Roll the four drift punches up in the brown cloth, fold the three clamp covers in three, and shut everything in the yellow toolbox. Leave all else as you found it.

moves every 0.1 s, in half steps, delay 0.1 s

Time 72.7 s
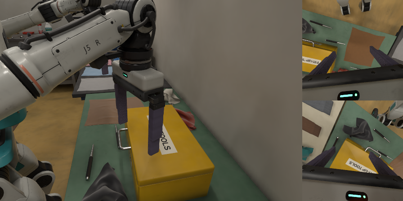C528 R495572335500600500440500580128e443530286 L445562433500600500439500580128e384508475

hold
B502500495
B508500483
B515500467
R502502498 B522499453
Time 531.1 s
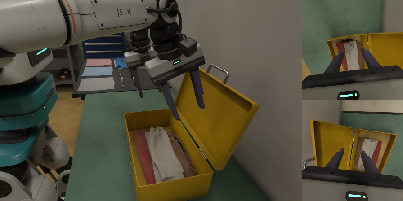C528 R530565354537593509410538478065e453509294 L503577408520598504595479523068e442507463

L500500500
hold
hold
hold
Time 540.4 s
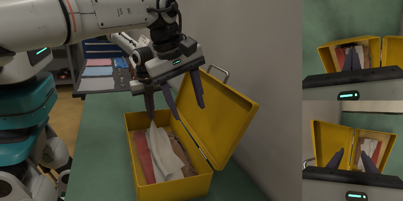C528 R530565354537593509410538478065e453509294 L504607409514599503596486524001e446524462

hold
hold
hold
hold
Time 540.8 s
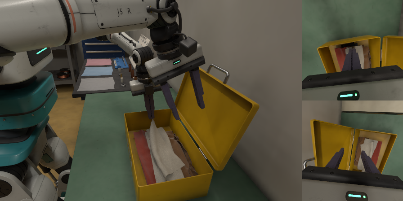C528 R530565354537593509410538478065e453509294 L504607409514599503596486524001e446524462

hold
hold
hold
hold
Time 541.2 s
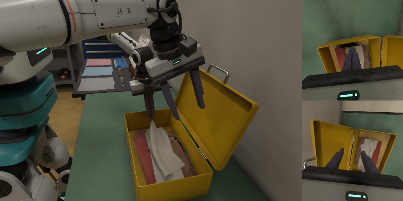C528 R530565354537593509410538478065e453509294 L504607409514599503596486524001e446524462

hold
hold
hold
hold
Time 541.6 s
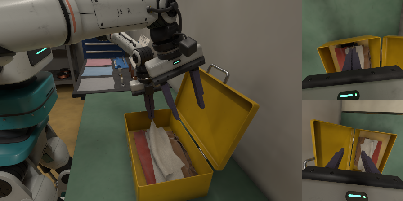C528 R530565354537593509410538478065e453509294 L504607409514599503596486524001e446524462

hold
hold
hold
hold
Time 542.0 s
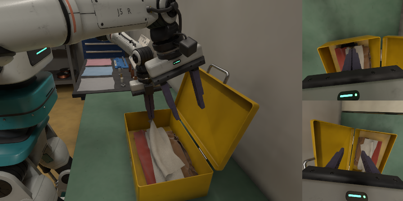C528 R530565354537593509410538478065e453509294 L504607409514599503596486524001e446524462

hold
hold
hold
hold
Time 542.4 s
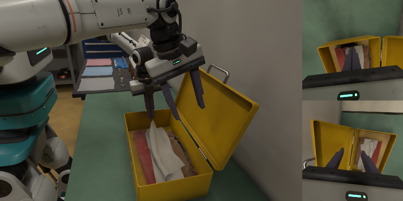C528 R530565354537593509410538478065e453509294 L504607409514599503596486524001e446524462

hold
hold
hold
hold
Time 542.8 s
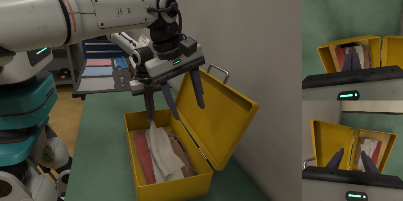C528 R530565354537593509410538478065e453509294 L504607409514599503596486524001e446524462

hold
hold
hold
hold
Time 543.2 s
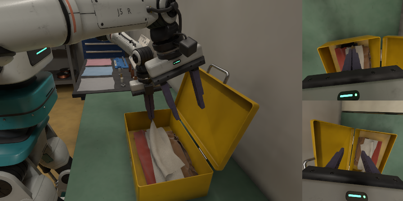C528 R530565354537593509410538478065e453509294 L504607409514599503596486524001e446524462

hold
hold
hold
hold
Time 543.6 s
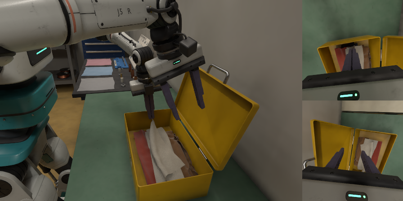C528 R530565354537593509410538478065e453509294 L504607409514599503596486524001e446524462

hold
hold
hold
hold
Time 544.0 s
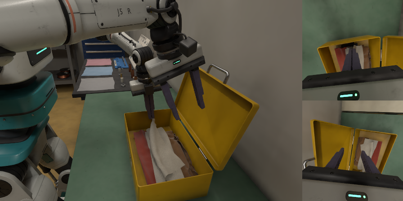C528 R530565354537593509410538478065e453509294 L504607409514599503596486524001e446524462

hold
hold
hold
hold
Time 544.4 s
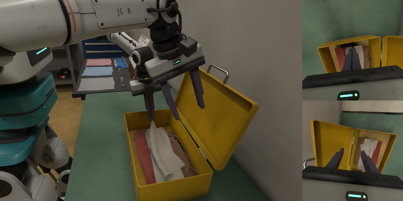C528 R530565354537593509410538478065e453509294 L504607409514599503596486524001e446524462

hold
hold
hold
hold
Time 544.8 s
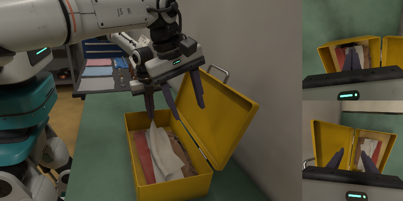C528 R530565354537593509410538478065e453509294 L504607409514599503596486524001e446524462

hold
hold
hold
hold
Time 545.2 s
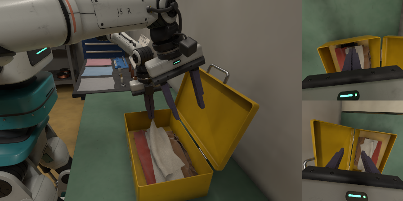C528 R530565354537593509410538478065e453509294 L504607409514599503596486524001e446524462

hold
hold
hold
hold
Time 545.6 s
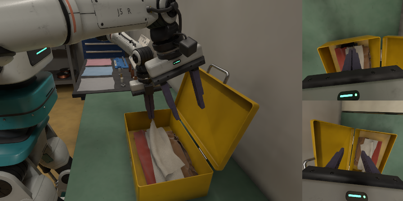C528 R530565354537593509410538478065e453509294 L504607409514599503596486524001e446524462

hold
hold
hold
hold
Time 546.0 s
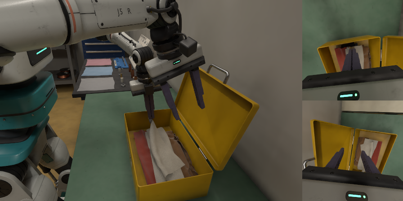C528 R530565354537593509410538478065e453509294 L504607409514599503596486524001e446524462

hold
hold
hold
hold
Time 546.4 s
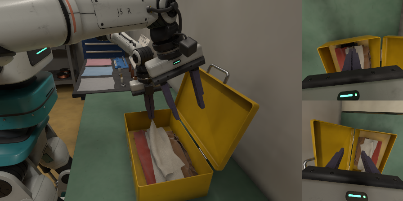C528 R530565354537593509410538478065e453509294 L504607409514599503596486524001e446524462

hold
hold
hold
hold
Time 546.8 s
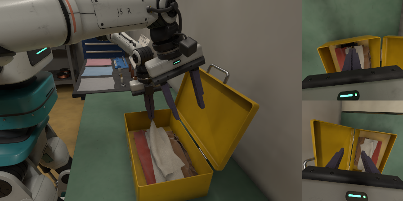C528 R530565354537593509410538478065e453509294 L504607409514599503596486524001e446524462

hold
hold
R500514502500500500493
R499532506500500500482
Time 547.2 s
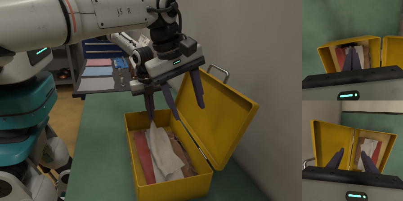C528 R530566354537593509410538478065e453509294 L504607409514599503596486524001e446524462

R499548508
R499560508500500498484
R498570510e504518499
R500572512500500498491e504516501
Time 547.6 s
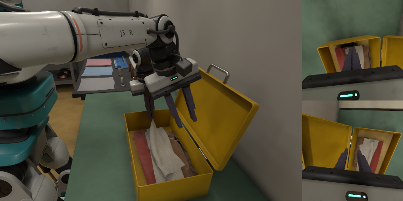C528 R530578356537592509410538478034e454512294 L504607409514599503596486524001e446524462

R502568510501500496500 Le498492498
R500568510500500498494
R503562509502500498500
R505558507502500498496
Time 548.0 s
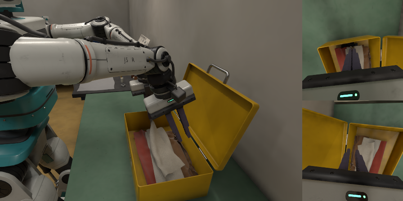C528 R530593358539592509411540478019e456517295 L504607409514599503596486524001e446523462

R505554507500500498500
R507552509500500498496
R511548510
R513546508500500498500e512512516
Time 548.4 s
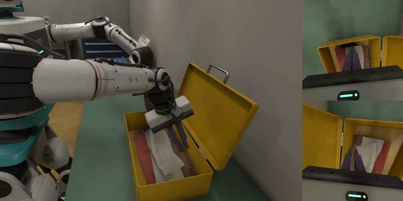C528 R531605360540591510411541478011e458522297 L504607409514599503596486524001e446523462

R511542506
R509536505500500498500
R509530505
R508526503500500500503
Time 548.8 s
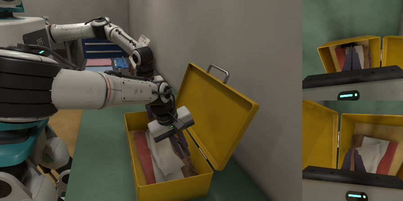C528 R534614361541591510412542478011e461525301 L504607409514599503596486524001e446523462

R506520503
R502516502
R502510502
R502508500500500498503
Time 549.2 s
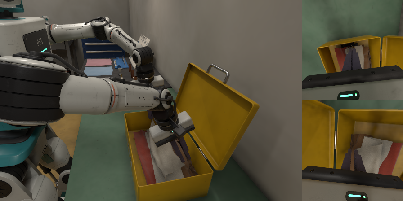C528 R535618362541591510412542478014e462528303 L504607409514599503596486524001e446523462

R500504500500500498496
hold
hold
hold
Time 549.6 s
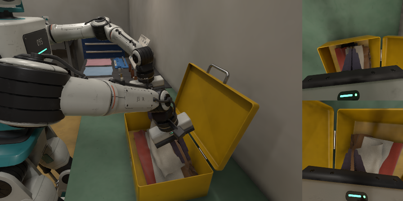C528 R535619362541590510412543478010e462528303 L504607409514599503596486524001e446523462

hold
hold
hold
hold
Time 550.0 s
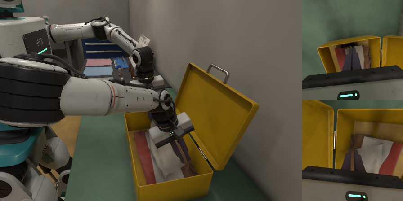C528 R535619362541590510412543478010e462528303 L504607409514599503596486524001e446523462

R500502500
R500506500
R500508500
R500510500
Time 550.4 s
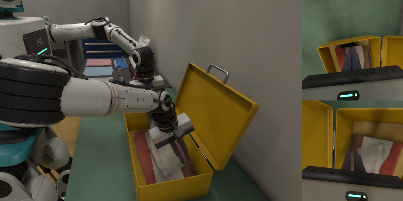C528 R535620362541590510412543478010e462529303 L504607409514599503596486524001e446523462

R502510500
R502510500
R500510500
R498508500
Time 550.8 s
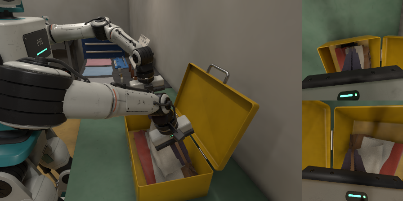C528 R535622362541590510412543478010e463530303 L504607409514599503596486524001e446523462

R500506500
hold
hold
hold
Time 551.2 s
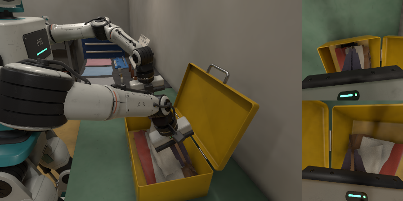C528 R535623362541590510412543478010e463531303 L504607409514599503596486524001e446523462

hold
hold
hold
hold
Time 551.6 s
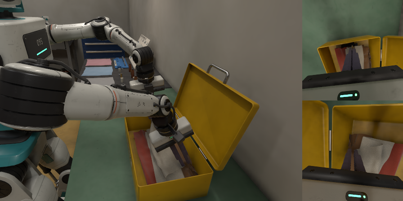C528 R535623362541590510412543478010e463530303 L504607409514599503596486524001e446523462

hold
hold
hold
hold
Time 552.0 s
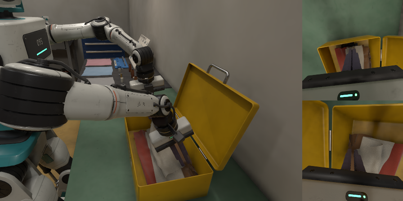C528 R535623362541590510412543478010e463530303 L504607409514599503596486524001e446523462

hold
hold
hold
hold
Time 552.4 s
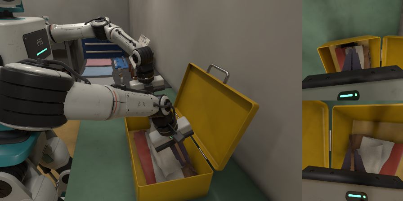C528 R535623362541590510412543478010e463530303 L504607409514599503596486524001e446523462

hold
hold
hold
hold
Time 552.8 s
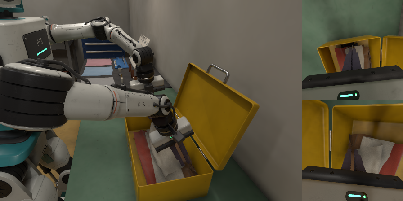C528 R535623362541590510412543478010e463530303 L504607409514599503596486524001e446523462

hold
hold
hold
hold
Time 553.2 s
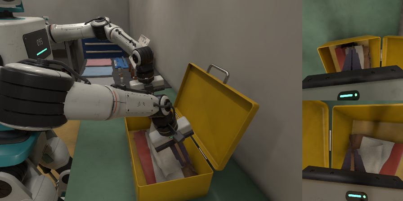C528 R535623362541590510412543478010e463530303 L504607409514599503596486524001e446523462

hold
hold
hold
hold
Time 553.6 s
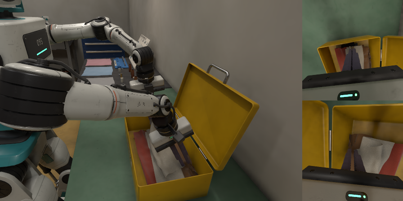C528 R535623362541590510412543478010e463530303 L504607409514599503596486524001e446523462

hold
hold
hold
hold
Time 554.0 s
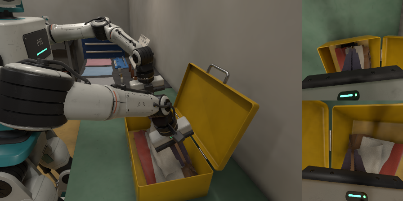C528 R535623362541590510412543478010e463530303 L504607409514599503596486524001e446523462

hold
hold
hold
hold
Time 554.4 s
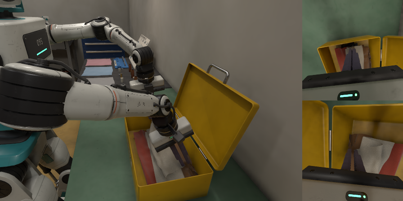C528 R535623362541590510412543478010e463530303 L504607409514599503596486524001e446523462

hold
hold
hold
R500502500 L502502500
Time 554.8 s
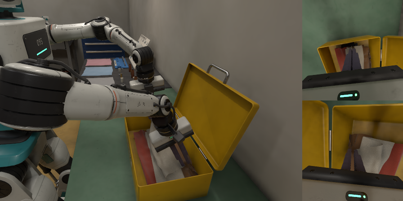C528 R535623362541590510412543478010e463530303 L504607409514599503596486524001e446523462

R500504498 L504504499
R501506496 L504506499
R499506496 L504508499
R499504494 L506508499
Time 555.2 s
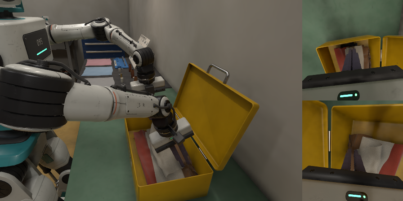C528 R535624362541590510412543478010e463531303 L504608409514599503596486524001e446524461

R501502492 L509508497
R502502490 L510510498500500498500
R502502490 L509510497
R502502490 L509508497501500496500
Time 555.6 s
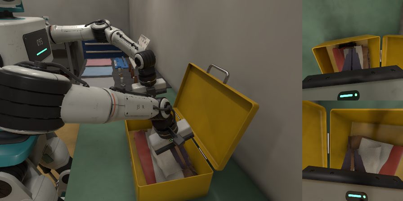C528 R535624360541590510412543478010e462531302 L506610408514599503596485524001e446526459

R502500488 L510508498
R502500488 L510510498500500498500
R502500490 L510510498502500498500
R502502490 L508508499503500496500
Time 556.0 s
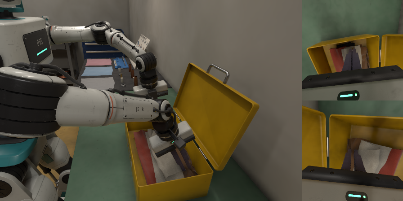C528 R535624358541590510412543478010e462531301 L508612408516599504596483524001e446527458

R502502490 L508508499
R502500490 L510510500500500498500
R501500492 L510510498500500498500
R501500492 L510508500501500496500
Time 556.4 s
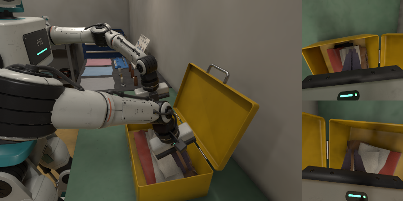C528 R536624356541590510412543478010e461531300 L510614408518598505595482524001e446529456

R500500490 L510508500
R500502490 L508508499500500498500
R501502492 L509508497501500496500
R501500492e500494500 L510508500
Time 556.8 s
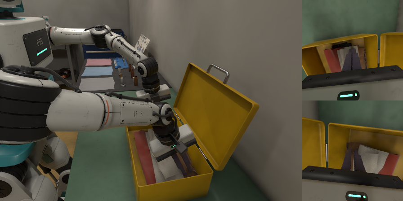C528 R536624354541590510412543478010e460532298 L513615407520598505595479524001e446531454

R499500492 L510508500500500498500
R499500494 L508506499500500498500
R499502496 L504504501500500498500
hold
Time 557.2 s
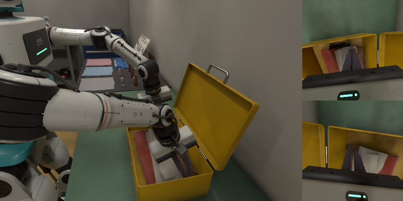C528 R536624352541590510412543478010e460531298 L514617407522597505595478524001e446532453

R500500498 L500500500
hold
hold
hold
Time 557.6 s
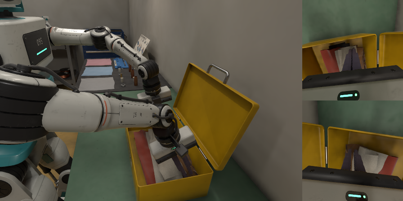C528 R536624352541590510412543478010e460531298 L514617407522597505595477524001e446532453

hold
hold
hold
hold
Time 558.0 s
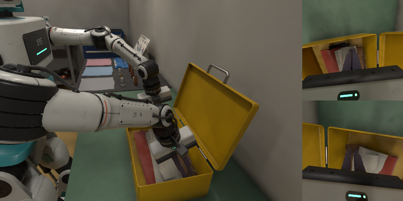C528 R536624352541590510412543478010e460531298 L514617407522597505595477524001e446532453

hold
hold
hold
hold
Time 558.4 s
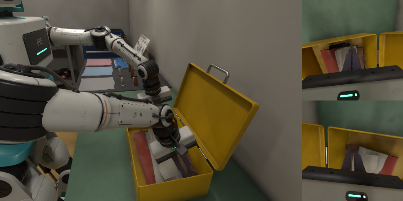C528 R536624352541590510412543478010e460531298 L514617407522597505594477524001e446532453

hold
hold
hold
hold
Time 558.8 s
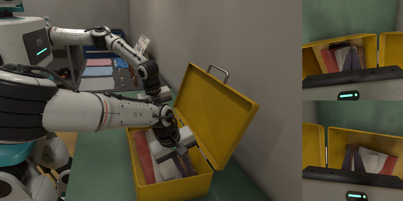C528 R536624352541590510412543478010e460531298 L514617407522597505595477524001e446532453

hold
hold
hold
hold
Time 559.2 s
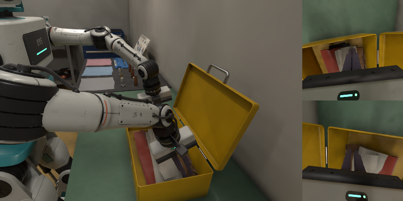C528 R536624352541590510412543478010e460531298 L514617407522597505595477524001e446532453

hold
hold
hold
hold
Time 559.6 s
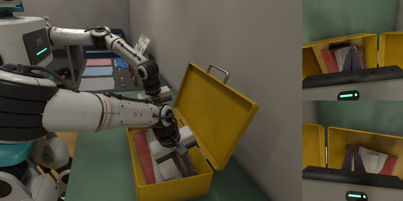C528 R536624352541590510412543478010e460531298 L514617407522597505595477524001e446532453

hold
hold
hold
hold
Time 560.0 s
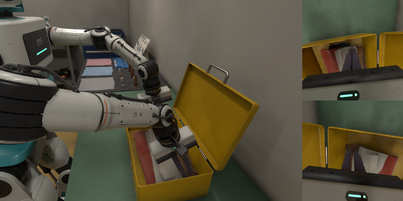C528 R536624352541590510412543478010e460531298 L514617407522597505595477524001e446532453

hold
hold
hold
hold
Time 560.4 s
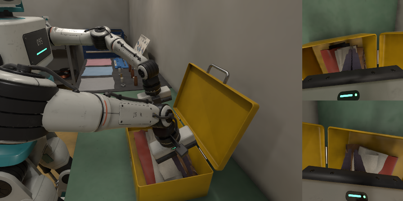C528 R536624352541590510412543478010e460531298 L514617407522597505595477524001e446532453

hold
hold
hold
hold
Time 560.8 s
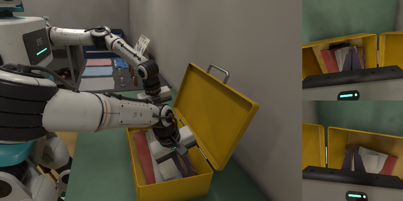C528 R536624352541590510412543478010e460531298 L514617407522597505595477524001e446532453

hold
hold
hold
hold
